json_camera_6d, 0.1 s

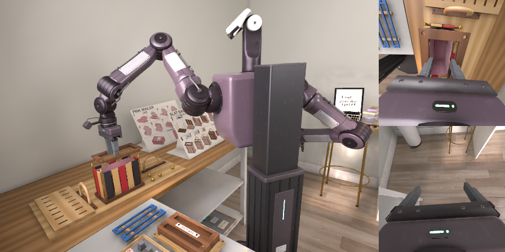R 639 137 1384, 44 53 73, 81 12 -58, 110. L -323 114 942, 5 96 28, -72 -16 67, 44. Base. Camera 542, -6 -96 -27
{"right": {"position": [0.639, 0.137, 1.384], "rotation": [0.390, -0.843, 0.372, 0.807, 0.118, -0.578], "gripper": 0.110}, "left": {"position": [-0.323, 0.114, 0.942], "rotation": [-0.690, 0.236, -0.685, -0.722, -0.156, 0.674], "gripper": 0.044}, "base": [0.000, 0.000, 0.000]}

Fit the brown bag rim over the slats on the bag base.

{"right": {"position": [0.639, 0.137, 1.384], "rotation": [0.390, -0.842, 0.372, 0.807, 0.118, -0.578], "gripper": 0.110}, "left": {"position": [-0.319, 0.121, 0.941], "rotation": [-0.690, 0.236, -0.684, -0.722, -0.151, 0.676], "gripper": 0.047}, "base": [0.000, 0.000, 0.000]}
